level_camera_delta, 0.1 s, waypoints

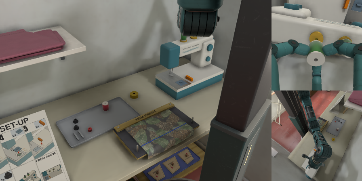R 326 443 1313, 1 100 0, -97 1 -23, 26, tips 0 -23 135, 18 10 136, -18 11 136. Base. Camera 771, -1 55 83, 100 2 0

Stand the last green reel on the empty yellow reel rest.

R500511500500500498485t500505497i489494493m511494493 B501500500
